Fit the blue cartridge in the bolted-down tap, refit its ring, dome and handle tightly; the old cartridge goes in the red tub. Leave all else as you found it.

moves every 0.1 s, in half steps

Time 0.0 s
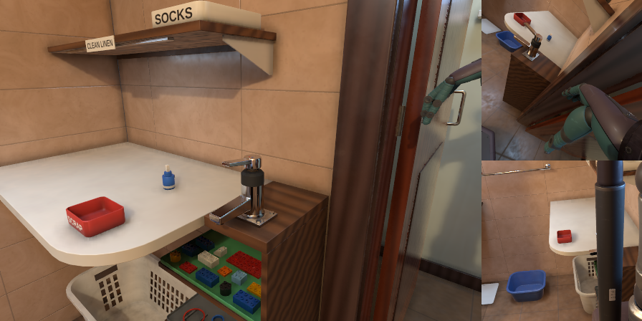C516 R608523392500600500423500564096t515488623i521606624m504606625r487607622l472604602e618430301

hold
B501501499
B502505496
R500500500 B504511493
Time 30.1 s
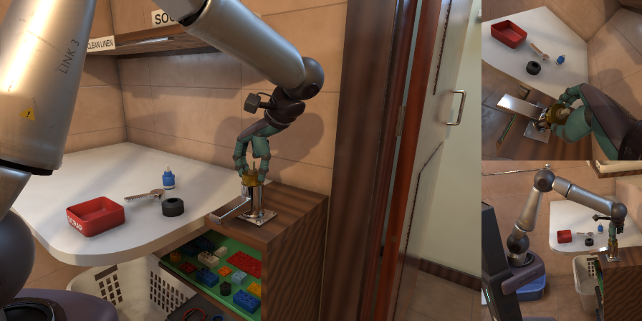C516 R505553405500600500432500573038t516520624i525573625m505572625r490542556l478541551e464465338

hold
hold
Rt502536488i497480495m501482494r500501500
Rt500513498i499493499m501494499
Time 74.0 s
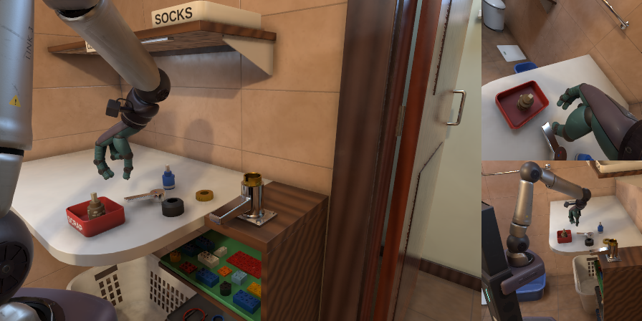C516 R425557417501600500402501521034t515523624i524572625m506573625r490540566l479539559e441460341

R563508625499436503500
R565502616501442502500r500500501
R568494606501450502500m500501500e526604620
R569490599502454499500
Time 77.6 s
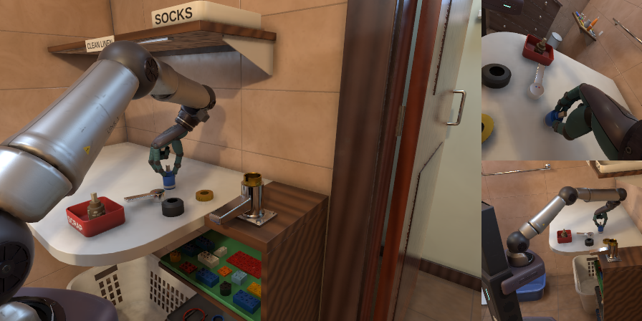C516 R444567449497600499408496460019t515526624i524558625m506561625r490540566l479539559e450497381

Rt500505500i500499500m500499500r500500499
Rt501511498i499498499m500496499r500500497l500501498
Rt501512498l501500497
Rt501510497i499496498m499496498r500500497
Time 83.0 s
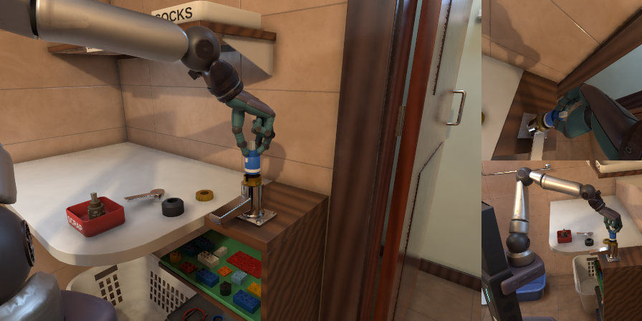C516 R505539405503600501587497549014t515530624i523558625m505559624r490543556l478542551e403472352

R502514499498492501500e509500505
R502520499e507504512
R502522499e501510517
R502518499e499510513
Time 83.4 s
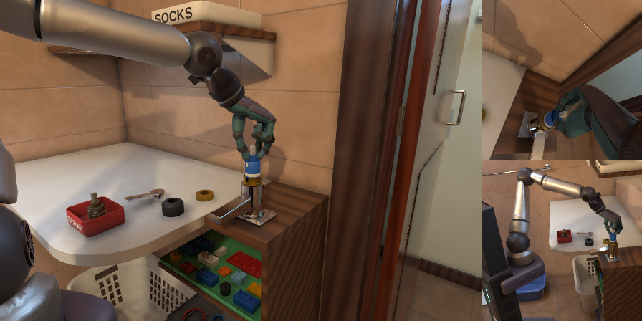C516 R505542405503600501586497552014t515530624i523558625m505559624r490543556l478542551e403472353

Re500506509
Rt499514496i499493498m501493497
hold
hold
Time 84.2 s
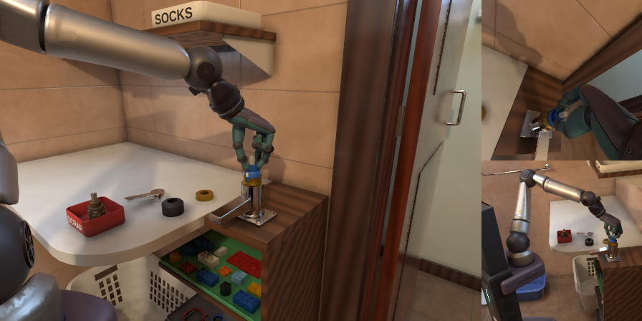C516 R505548405503600500586498552014t513529624i524557625m507560625r490543556l478542551e402475357

R501528497e494526527
Re497514514
R501504497
Rt502517495i498493497m499492496
Rt503519494i498492497m499491496
Rt503521493i498491496m499490495
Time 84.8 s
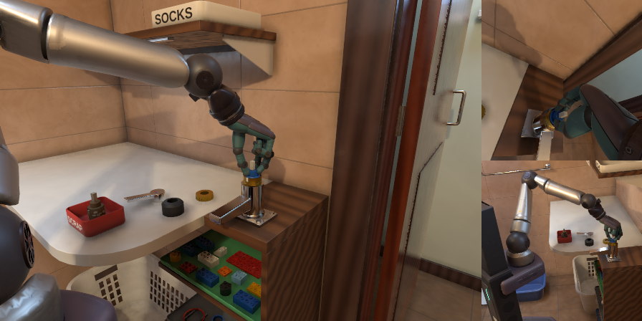C516 R505551405503600501586497552014t514529624i524557625m507560625r490543556l478542551e401478360

Rt501511497i499495498m500495498
Rt500499500i501500500m501500500
Rt500497500i500502500m500502500
Rt500496500i500505500m500504500
Rt500496500i500505500m500505500
Ri500505501
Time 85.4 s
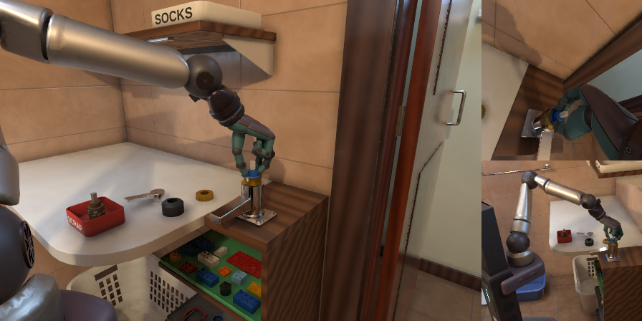C516 R505551405503600501586497552022t514525624i524561625m507563624r490543556l478542551e401478360

Rt500499500
Rt500501500m500503501
R501488497t501497500i500509500m500510501r500498503l501498503
R502464499i500509500m499512501r500497504l500499503
R500442500501496502500t501491500i500514500m499515501r500498506l501498506
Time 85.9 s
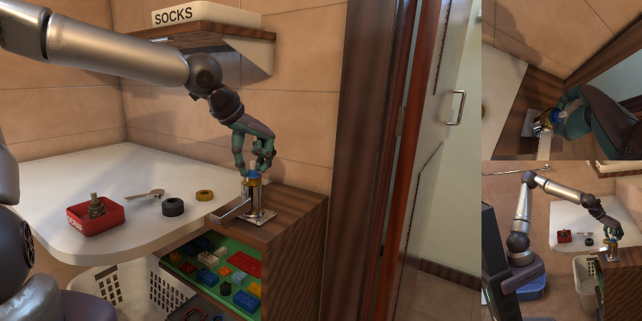C516 R505549405503600501586497552033t514522624i524569625m507572625r490541558l478541553e401478360

R496428502501494502500t501487500i500515500m500514500r500499503l500499503
R490436507501480502500m500509500r500500502
R479460516500460500500r500500502l501499503
R471492523498442501500t500497500l501499503e547436436
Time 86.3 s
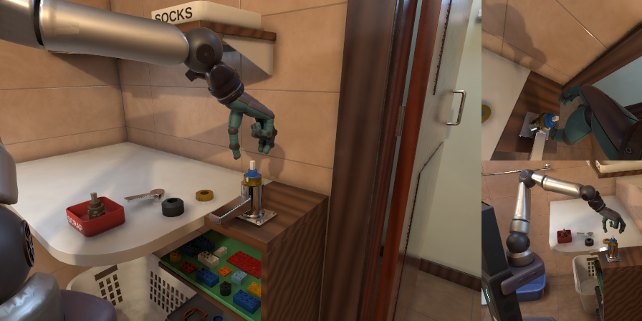C516 R504539407502600501580498560058t515510624i524583625m506584625r490540562l478539556e401475355

R464518528498432501500r500500502
R463532529498428501500r500500502l500500502
R461538530500428500500r500500502
R461540530500428500500r500500502
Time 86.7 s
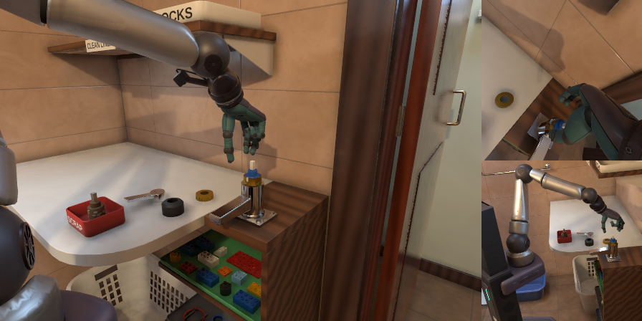C516 R498544412501600500552499586060t515509624i524584625m506584625r490540565l479539560e412465346

R461540530502428499500
R461540530503428501500
R459540531501426502500
R461540530501426502500
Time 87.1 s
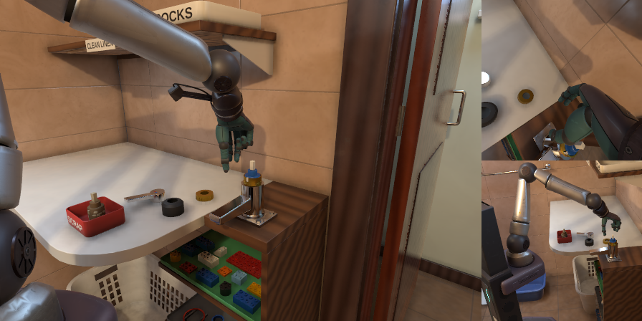C516 R491550417501600501514499599060t515509624i524584625m506584625r490540566l479539560e423463346

R461540530500426500500
R462540532500428500500
R461542530500428500500
R461542530501428502500
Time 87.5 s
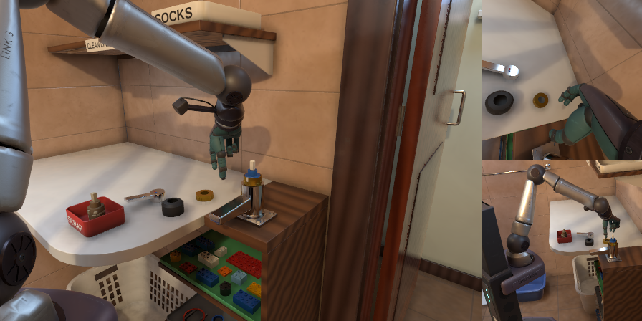C516 R485557422501600500473500596060t515509624i524584625m506584625r490540566l479539560e429466354

R461542530501428502500
R461542530501428502500
R459542531498428501500
R462540527498434501500
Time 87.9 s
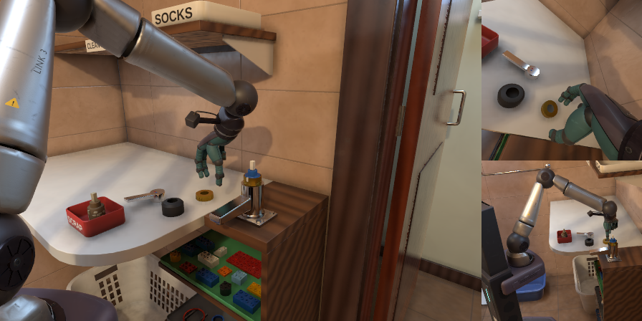C516 R478564428500600500436500577060t515509624i524584625m506584625r490540566l479539560e435473363

R469534524498444501500
R479524516501460502500
R488512507501476502500
hold
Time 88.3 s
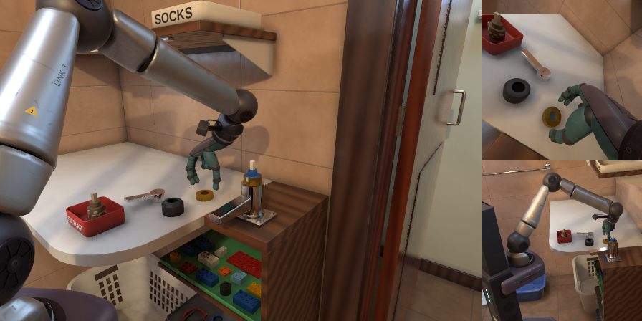C516 R474569431500600500418500558060t515509624i524584625m506584625r490540566l479539560e438478368

hold
hold
hold
R501514497
R501530497
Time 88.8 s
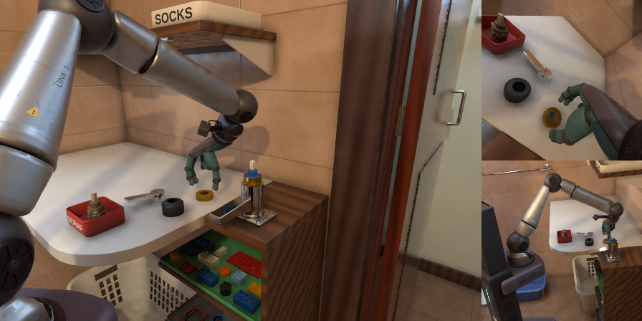C516 R474569431500600500417500556060t515509624i524584625m506584625r490540566l479539560e438478369

R499542498
R499542498
R499528498
R501514497
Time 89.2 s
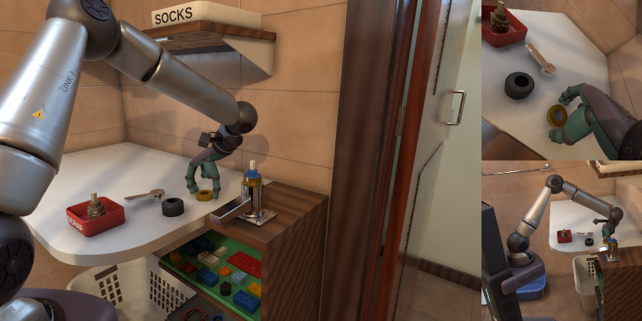C516 R473576431500600500418500557060t515509624i524584625m506584625r490540566l479539560e439481371

hold
Rt500505500i500495500m500495500
hold
Rt500505500i500495500m500495500
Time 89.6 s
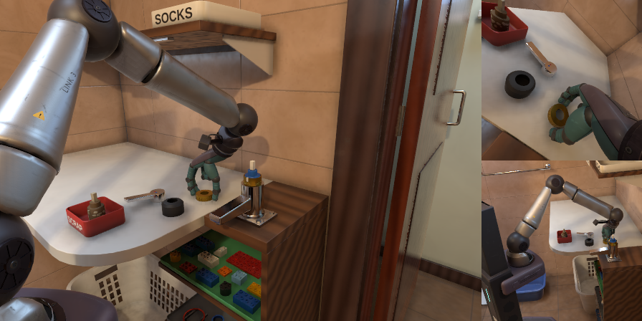C516 R474576431500600500418500557054t515512624i524580625m506581625r490540566l479539560e439481371

Rt500504500i500495500m500495500
Rt500504500i500495500m500495500
Rt500504500i500495500m500495500
Rt500504500i500495500m500495500
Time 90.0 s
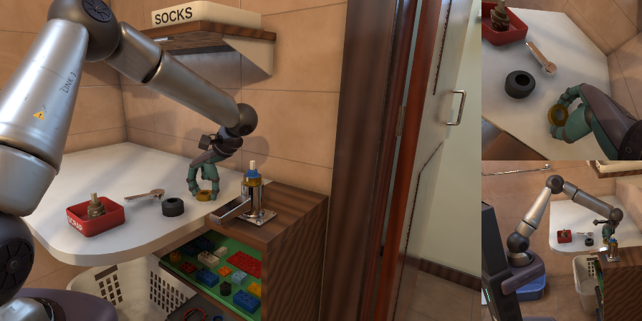C516 R474576431500600500418500557044t515516624i524575625m506575625r490540566l479539560e439481371

Rt500499500i500498500m500495500
Rt500503500m500499500
Rt501513498i499495499m500496499r500500498l500500498
Rt501522496i499491498m500494498r500500497l501500497
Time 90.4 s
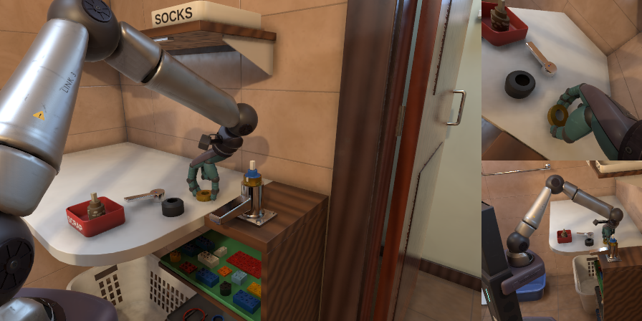C516 R474576431500600500418500557041t515517624i524573625m506574625r490540565l478539559e439481371

Rt501523495i499490498m500491497
Rt501523495i499488498m500489497r500500497l501501497
Rt502522495r500500497
Rl501500498
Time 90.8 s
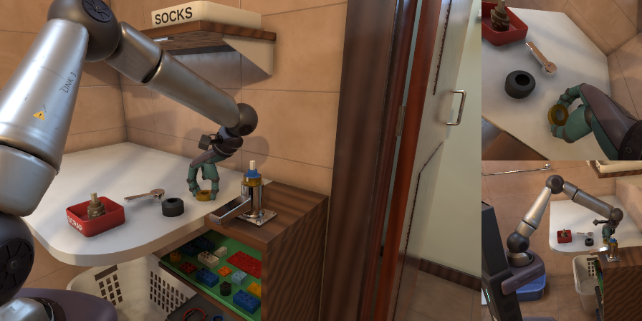C516 R474576431500600500418500557039t515519624i524573626m506573625r490540561l479540555e439481371

Rr500500497l500500498
hold
Rr500501497l500500498
hold
R505486496i498488497r500501498l500501498
R510460489
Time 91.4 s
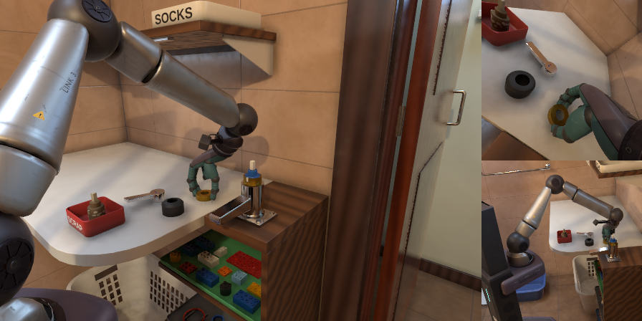C516 R474576431500600500418500557039t515519624i524573626m506573625r490541558l479540553e439481371

R525430478
R544406461t503522495r499501499l500501499
R559392450
R569386442
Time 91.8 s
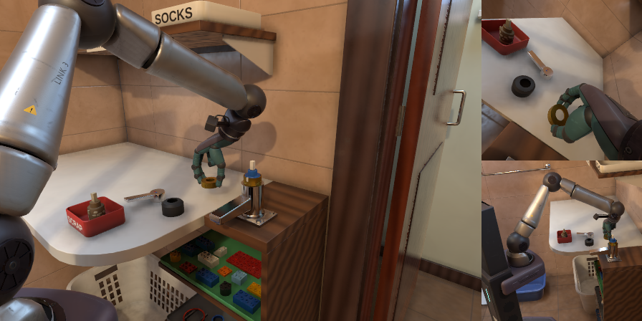C516 R479563426500600500418500557039t515518624i524573625m506573625r490542557l478541551e440476366

R572386440r500501499
R573386438
R578398434
R587418425
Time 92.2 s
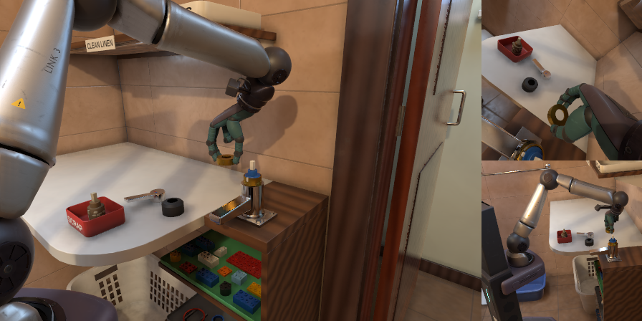C516 R491545417500600500418500557039t516518624i524573625m506573625r490543556l478541551e444471359

R586450428
R577480436
R553500455
R528506475
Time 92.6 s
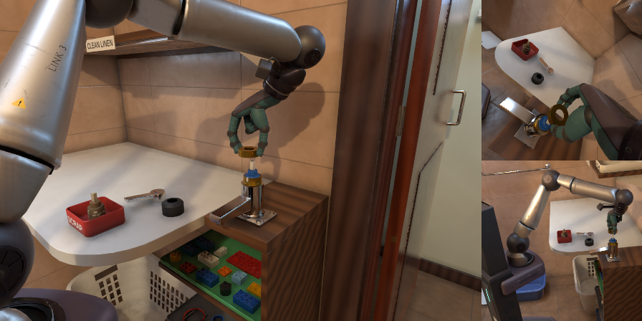C516 R504540406500600500418500557039t516518624i524573625m506573625r490543556l478541551e451471358

hold
hold
hold
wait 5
R497512497
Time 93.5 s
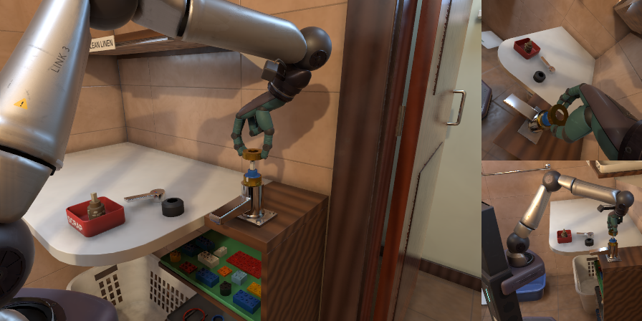C516 R505540405500600500418500557039t516518624i524573625m506573625r490543556l478541551e452472358

R497526497
R495544498
R497554497
R497552497
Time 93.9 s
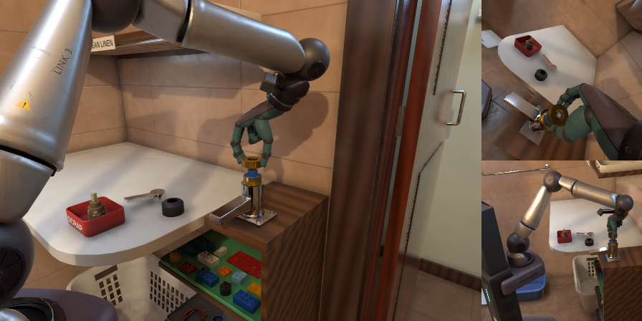C516 R505546405500600500418500557039t516518624i524573625m506573625r490543556l478541551e452473359

R499542498500506500500
R499526498500534500500t501523495
R499512498499566498500
R499502498501590497500
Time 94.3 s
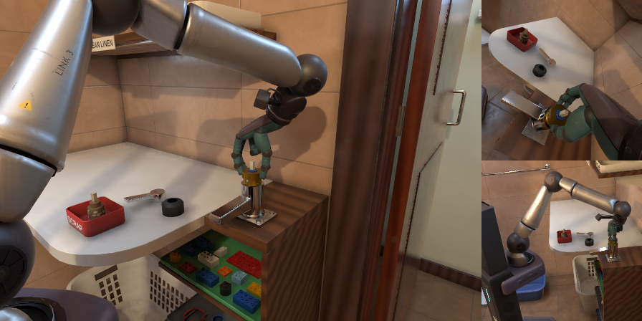C516 R505552405500600499427500568039t515518624i524572625m506573625r490543556l478541551e451472359

R499500498502602499500
R499500498500606500500
R499500498500602500500
R499498498500574500500
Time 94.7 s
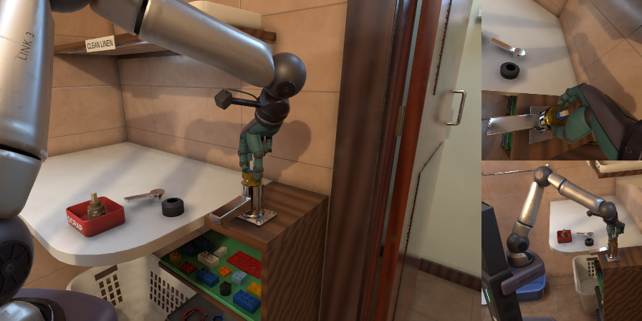C516 R505552405500600500475500597039t514518624i524572625m506573625r490543556l478541551e439466353

hold
hold
Rt505523495i499489498m500489496
hold
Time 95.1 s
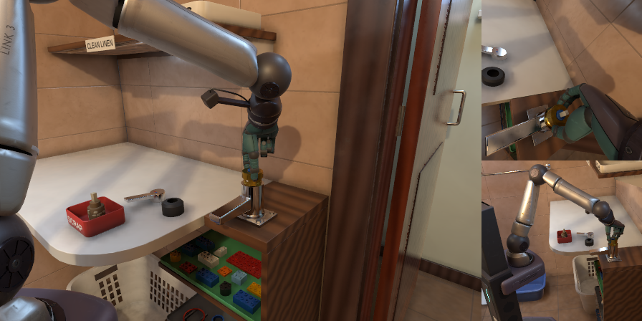C516 R505552405500600500493500600039t513518624i524572625m506573625r490543556l478541551e435464351

hold
R498500496t502512498i499495499m500494498
Rt499500500i499500500m500500501
Rt499498500i500502500m500502500
Rt500496500i500504500m500504500
Rt500496500i500504500m500504500
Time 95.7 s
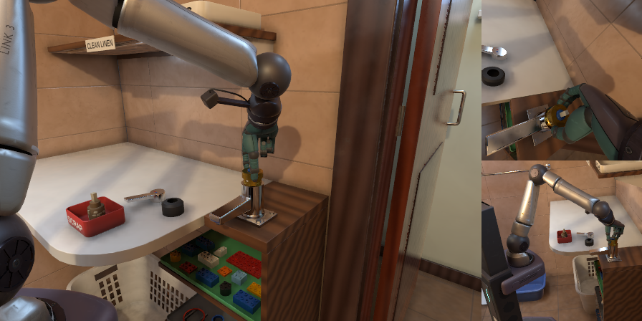C516 R505552405500600500493500600044t513516624i524575625m506576625r490543556l478541551e435464351

Rm500503500
Rt500499500i500502500m500502500r500499502l500500501
Rt501501500r500499504
R501498506t501496500i500507500m500506500l501498505
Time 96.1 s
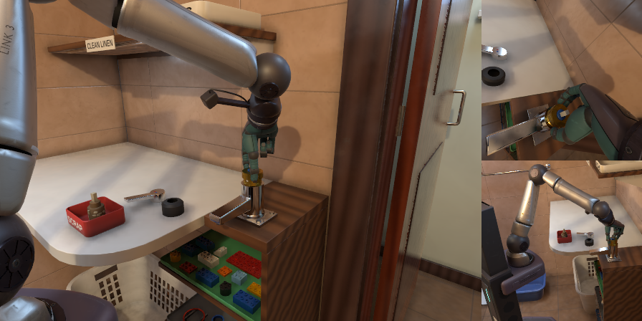C516 R505552405500600500493500600050t514514624i524578625m506579625r490542558l478541552e435464351

R501498522r500499506l500499503
R488500532t501496500i499505500l501497504
R469500535r500500504l501498503
R458500540r500500502l501499503
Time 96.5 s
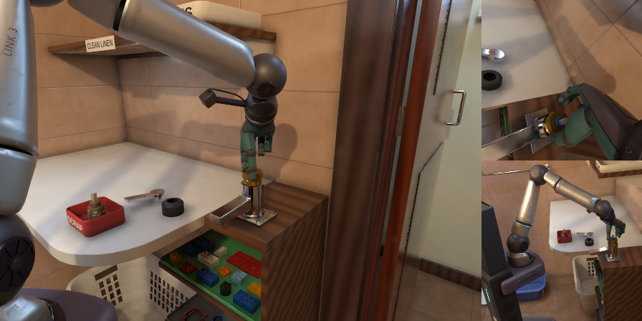C516 R503552409500600500493500600068t513501624i524584625m506584625r490541564l479538557e434465352

R464500553t502507500r500500502
R489500561t501511501
R522500560t498514500r500500501l500500501
R548500540t493514500
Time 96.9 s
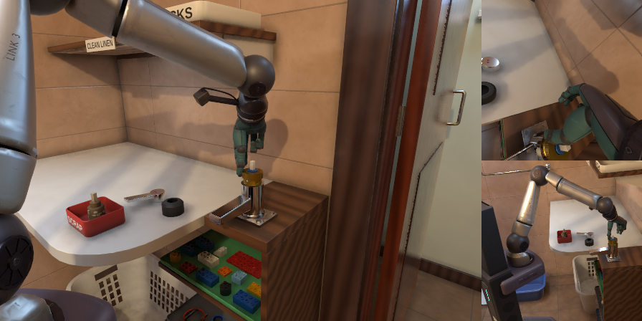C516 R500552418499600500493500600061t525508624i523584625m506584625r490541565l479538559e433467355

R565500509l500501501
R561500476t487504500
R545502448t489497500
R513502435t492490500
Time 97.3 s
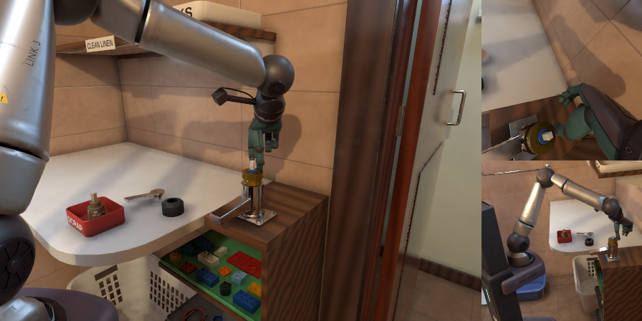C516 R509552416500600500493500600045t510524623i523584625m506584625r490541565l479539559e438470359

R481502436t497485501
R453502457t502483501
R435502487t508486501
R439502520t513493501
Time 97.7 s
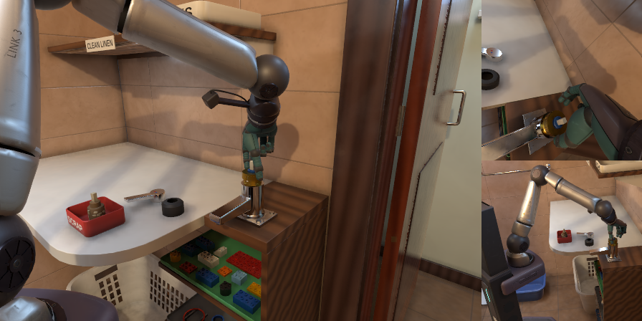C516 R504552409500600500493500600068t504501623i523584625m506584625r490541565l479539559e435466353

R455500548t515501502
R483500562t513507501
R518502562t505512500
R547500538t498513500
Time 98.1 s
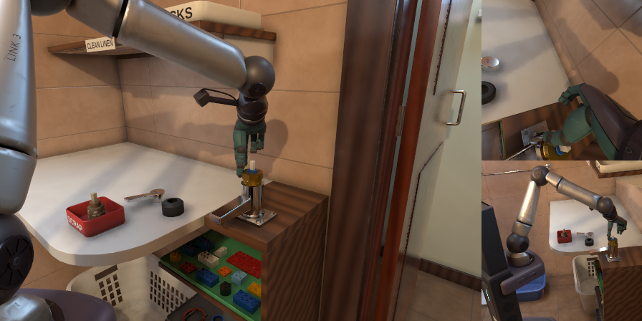C516 R500553418499600500493500600066t527503624i523584625m506584625r490541565l479539559e433467355

R564500507t494512500
R561500476t492507501
R547502447t490499501
R517504434t487490501e511480471
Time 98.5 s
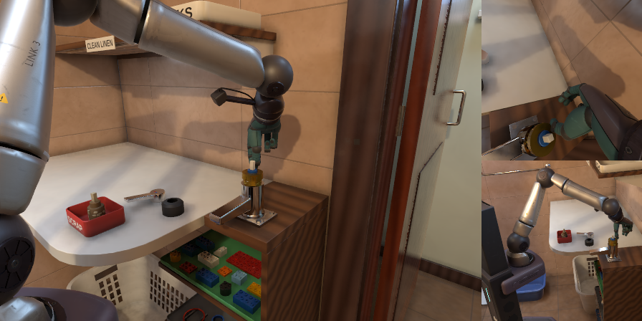C516 R509552417500600500493500600040t519529622i523584625m506584625r490541565l479539559e438470359

R484504433500500500500t488482501e491470458
R454506450t494474502
R433506481t503474501
R436502519t511485501
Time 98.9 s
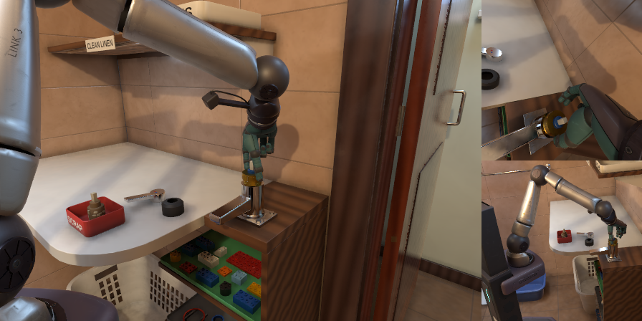C516 R504553409500600500493500600069t504500623i523584625m506584625r490541565l479539559e436465353

R455500548t513496501
R487500560t512503501
R519502559t506509501
R547502538t498512501
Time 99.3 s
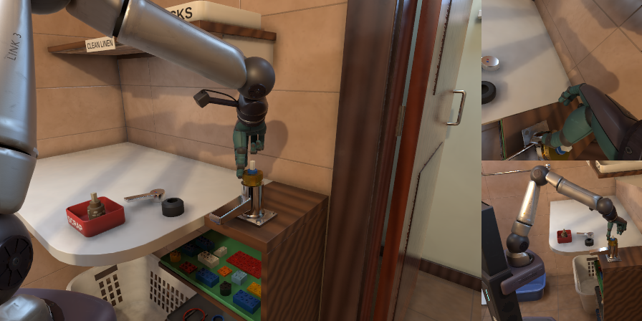C516 R500553418499600499493500600071t527498624i523584625m506584625r490541565l479539559e433467355

R565500509t493512500
R564500477t487510500
R551502447t483503500
R522504430t483493501
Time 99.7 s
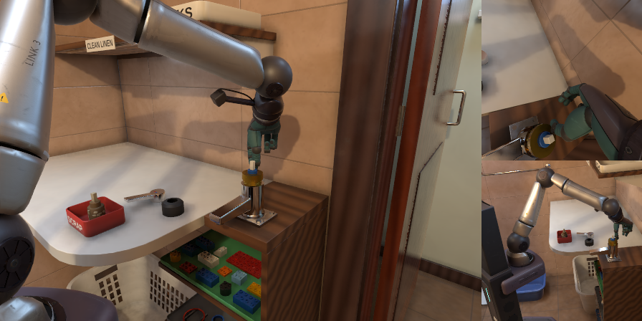C516 R509553417500600500494500600041t517528622i523584625m506584625r490541565l479539559e438469359

R485504426t487483501
R452504445t495477502
R428504481t503481501
R431502521t508489501
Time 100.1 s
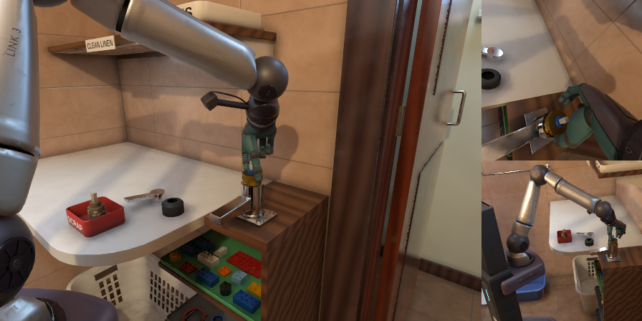C516 R503553409500600500493500600067t504502623i523584625m506584625r490541565l479539559e436465352

R451502554t511497501
R486502569t510503501
R523502568t506508501
R555502546t499510500
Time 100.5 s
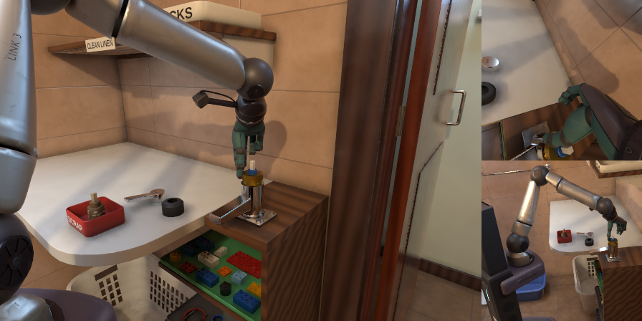C516 R500553419499600499493501600069t525500624i523584625m506584625r490541565l479539559e433467355

R574500509t494511500
R573502473t488509500
R554502438
R519504422t488492500
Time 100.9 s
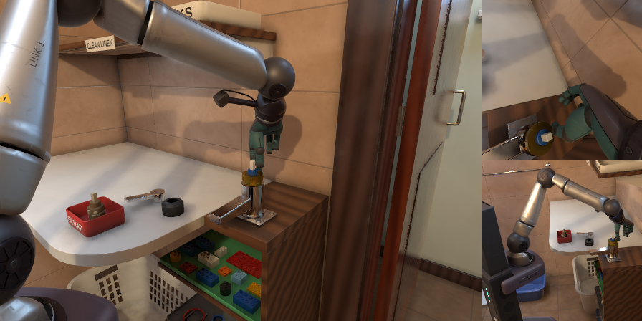C516 R510553416500600500494500600046t513523623i523584625m506584625r490541565l479539559e439470359

R478502424t493486501
R459502435t499483501
R464502446t505478502
R476500454t514471503
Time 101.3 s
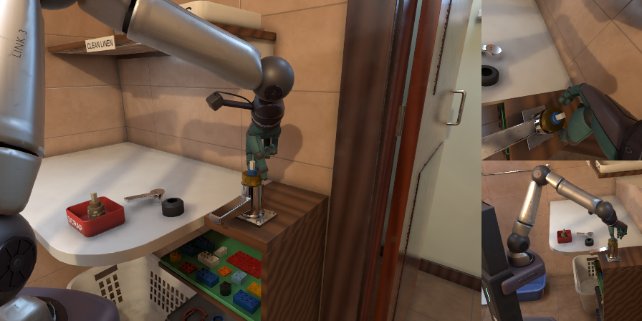C516 R506553407500600500493500600058t505511623i523584625m506584625r490541565l479539559e437466353

R486500473t519478502
R498498490t507498501
Rt502507501
Rt499510500
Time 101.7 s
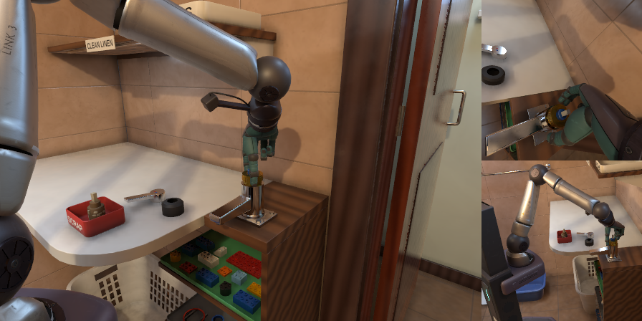C516 R505553405500600500493500600065t516505625i523584625m506584625r490541565l479539559e436464351

hold
hold
hold
R499498498500484500500t500505500i500495500m500495500
R499498498500464500500t500512500m500494499l500500499
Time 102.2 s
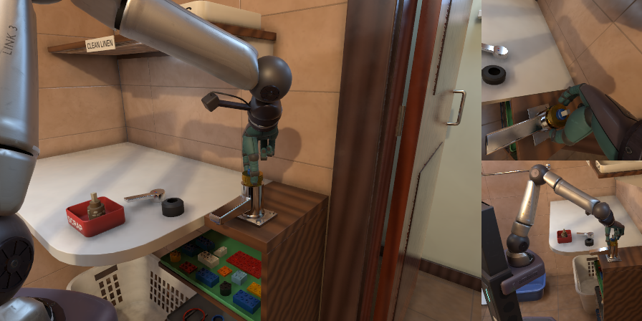C516 R505553405500600500489500599056t515511624i523582625m506582626r490541565l479539559e436464351

R501500497500446500500t500504500m500496500l500499500
R503500497500434500500t501514499i500493500m500493499l500500499
R501500497500428500500t500498500i501500500m500500501l501500501
R502498499503428501500i500501500m500501500
